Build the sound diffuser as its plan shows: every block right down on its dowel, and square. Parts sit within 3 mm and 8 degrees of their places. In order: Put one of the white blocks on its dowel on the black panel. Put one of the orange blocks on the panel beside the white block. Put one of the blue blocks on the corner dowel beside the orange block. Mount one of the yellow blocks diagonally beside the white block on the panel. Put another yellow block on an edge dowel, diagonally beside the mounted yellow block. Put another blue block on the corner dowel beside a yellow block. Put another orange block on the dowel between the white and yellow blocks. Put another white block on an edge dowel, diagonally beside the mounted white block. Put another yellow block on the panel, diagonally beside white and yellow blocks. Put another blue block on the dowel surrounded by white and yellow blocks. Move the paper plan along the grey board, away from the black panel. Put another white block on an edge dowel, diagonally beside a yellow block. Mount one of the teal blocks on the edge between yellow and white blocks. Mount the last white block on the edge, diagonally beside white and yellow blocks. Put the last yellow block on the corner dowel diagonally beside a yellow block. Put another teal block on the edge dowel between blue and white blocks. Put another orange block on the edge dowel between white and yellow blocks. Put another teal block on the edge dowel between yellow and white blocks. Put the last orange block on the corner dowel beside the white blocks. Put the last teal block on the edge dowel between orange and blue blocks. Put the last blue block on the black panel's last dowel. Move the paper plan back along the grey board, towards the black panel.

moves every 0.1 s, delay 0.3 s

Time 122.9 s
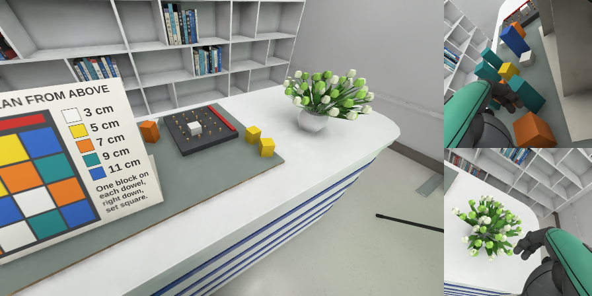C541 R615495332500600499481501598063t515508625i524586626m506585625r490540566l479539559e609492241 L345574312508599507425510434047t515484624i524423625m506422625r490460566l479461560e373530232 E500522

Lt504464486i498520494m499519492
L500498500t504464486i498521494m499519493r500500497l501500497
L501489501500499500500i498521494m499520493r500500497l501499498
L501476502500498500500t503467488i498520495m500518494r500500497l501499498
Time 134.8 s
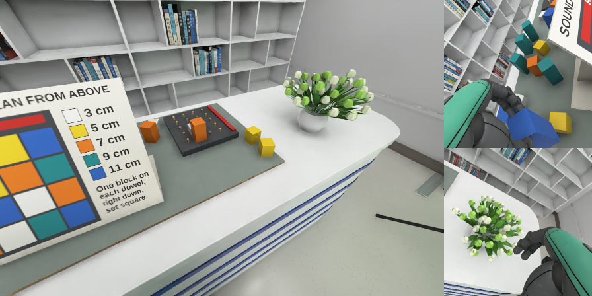C541 R615495332500600499481501598063t515508625i524586626m506585625r490540566l479539559e609492241 L330543297500600500464500407035t515478624i523428625m506428625r490459558l479460552e371529221 E500522

L552489530500492499500t501484496i499508498m500508497r500499499
L553489529501492499500t501483496m500509497r499499499l500499500
L553488528501492500500t501481495i499509498m499510497
L553488527500492500500t501479495i499510498r500499499
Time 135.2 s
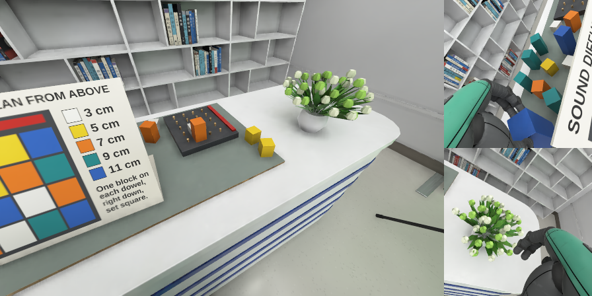C541 R615495332500600499481501598063t515508625i524586626m506585625r490540566l479539559e609492241 L353537311500600499475499403035t515478624i524428625m507428625r490458556l478459551e371529221 E500522

L554488526500491500500t501478494m499511496
Re500500500 L554489526500491500500r500499500e504487518
L554489525500491500500e506484520
L554487525501491500500e509481524
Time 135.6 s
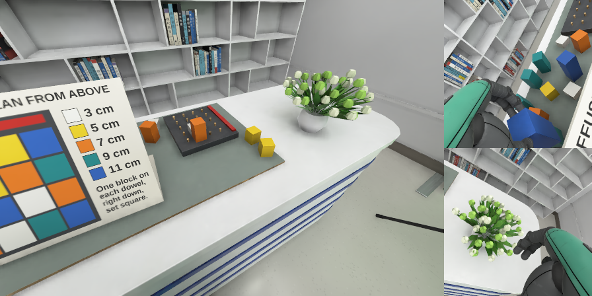C541 R615495332500600499481501598063t515508625i524586626m506585625r490540566l479539559e609492241 L372533321499600500485500401035t515478624i524428625m506428625r490457556l478458551e372527226 E500522

L554489524500490499500
L554489523500490500500
L555488523501491500500
L556488522501491500500t502479495m500510497
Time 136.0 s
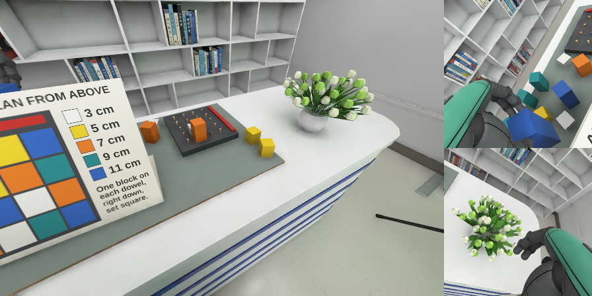C541 R615495332500600499481501598063t515508625i524586626m506585625r490540566l479539559e609492241 L394528331499600500497500400034t515478624i524428625m506428625r490457556l478458551e375520236 E500522

L556489522501490500500
L556491522500490500500
L556493521500490500500t501480495i499509498e532478533
L556495520500490500500e536477531
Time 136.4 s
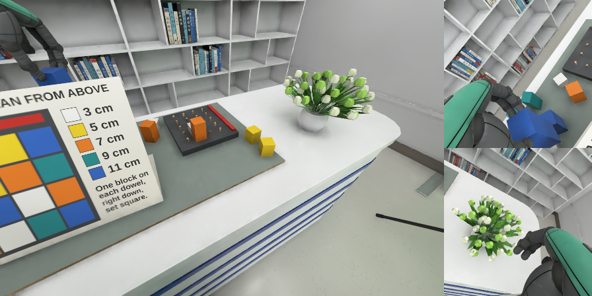C541 R615494332500600500481500598063t515508625i524586626m506585625r490540566l479539559e609492241 L416524340499600500511500401035t515478624i524428625m506428625r490457556l478458551e383512249 E500522

L557498518501489500500t501481495m500509497
L557504517501489500500
L556514514500489500500
L553522511500490500500e538496524
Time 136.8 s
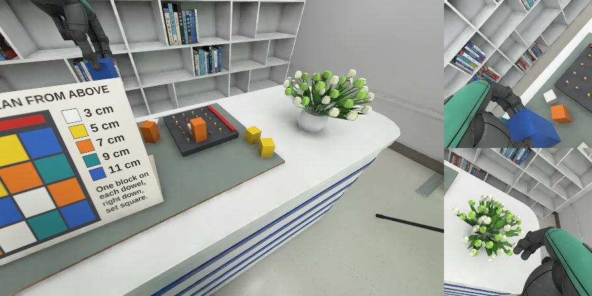C541 R615495333500600499481501598063t515508625i524586626m506585625r490540566l479539559e609492241 L439522348499600500525500403035t515478624i524428625m506428625r490457556l478458551e398504263 E500522

L546529507501491501500e532500519
L538530505501492500500e527503516
L528529502500494500500
L518522502500496500500
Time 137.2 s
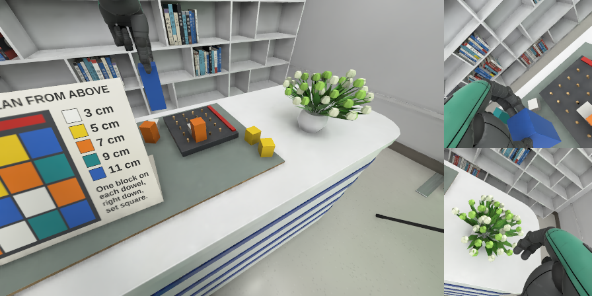C541 R615495333500600499481501598063t515508625i524586626m506585625r490540566l479539559e609492241 L461529354499600500539500408035t515478624i524428625m507428625r490457556l478458551e413502273 E500522

L509513500
hold
hold
hold
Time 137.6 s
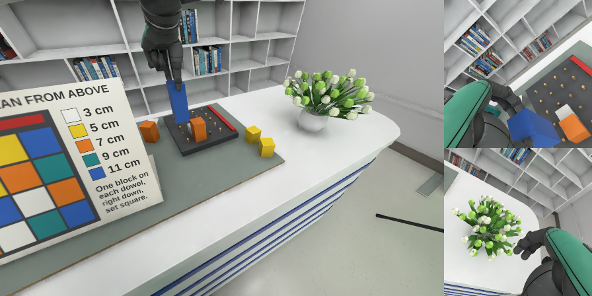C541 R615495332500600499481501598063t515508625i524586626m506585625r490540566l479539559e609492241 L471539355498600500546501411035t515478624i524428625m507428625r490457556l478458551e419504277 E500522

L499501500500498499500
L499504500500497499500
L499510500
L500515500t502480495m499510497
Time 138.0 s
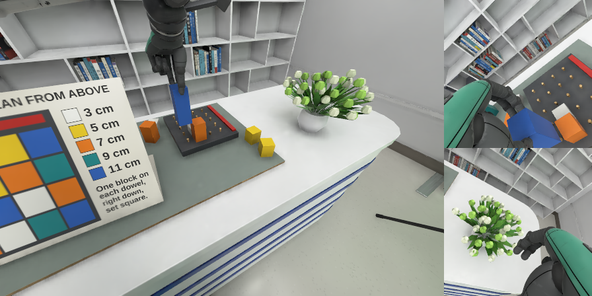C541 R615495332500600499481501598063t515508625i524586626m506585625r490540566l479539559e609492241 L472540355499600500548500412035t515478624i524428625m507428625r490457556l478458551e419504277 E500522

L500520500
L500523501
L500525500e498507502
L500525500
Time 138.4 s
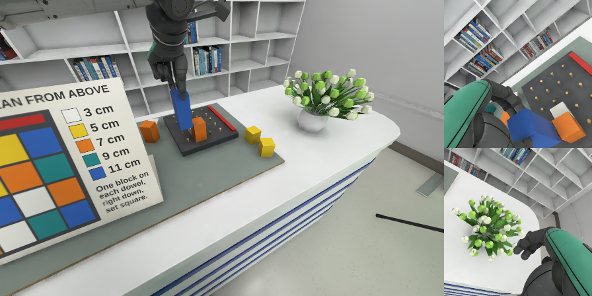C541 R615495332500600499481501598063t515508625i524586626m506585625r490540566l479539559e609492241 L472546355500600500548500413035t515478624i524428625m506428625r490457556l478458551e418507277 E500522

L500520499
L501516499
L500512500
L500510500
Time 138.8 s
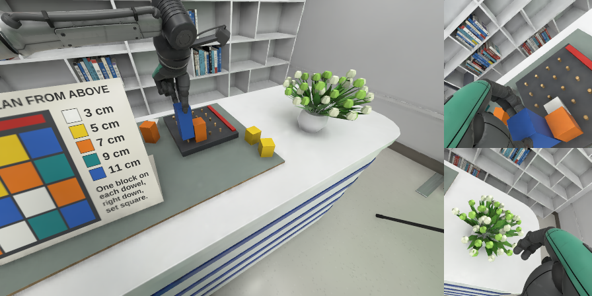C541 R615495332500600499481501598063t515508625i524586626m506585625r490540566l479539559e609492241 L472556355500600500548500412035t515478624i524428625m506428625r490457556l478458551e417510278 E500522

L500506500
L500502499
hold
hold
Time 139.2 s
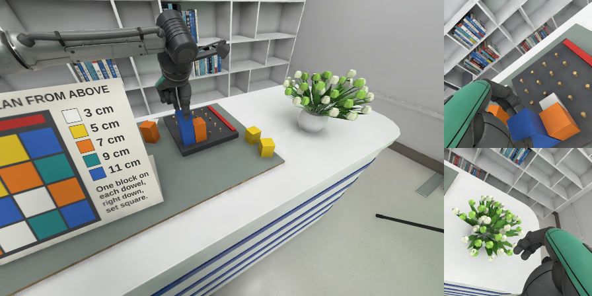C541 R615495332500600499481501598063t515508625i524586626m506585625r490540566l479539559e609492241 L472560355500600500548500412035t515478624i524428625m506428625r490457556l478458551e416512279 E500522

hold
L500499500t501490498i500505499m500505498
L500498500t500501500i500501500m500501500
Li500499500m500499500
Lt500501500i500498500m500498500
Lt500501500i500497500m500497500
L500496500t500502500i500497500m500497500
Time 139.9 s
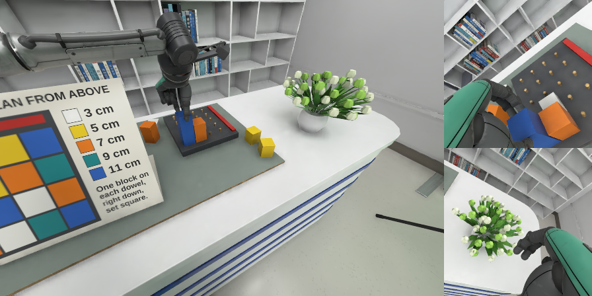C541 R615495332500600499481501598063t515508625i524586626m506585625r490540566l479539559e609492241 L472560355500600500548500412037t515480624i524428625m506428625r490457556l478458551e416512279 E500522

L499489500t500508500i500492500m500492500r500502503l501502502
L497479501500501500500t500511500i500490500m500490500r500501503l500501503
L491465504500503500500r500502506l501502505e498488495
L484454508500504500500r500500504l500501503e497484492
